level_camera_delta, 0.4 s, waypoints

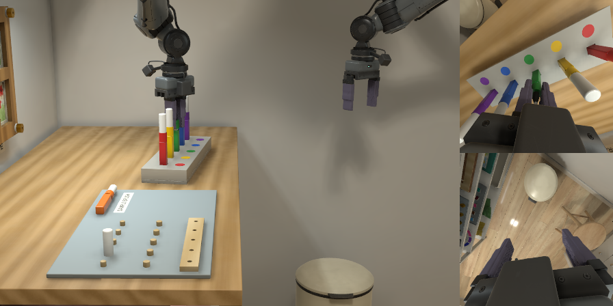R 366 297 1733, 0 100 0, 77 0 64, 94. L -140 326 1596, 0 100 1, -70 0 -72, 19. Base. Camera 437, 0 25 97, 100 0 0

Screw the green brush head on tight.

R500500500 L500500500499588500515 B500500500
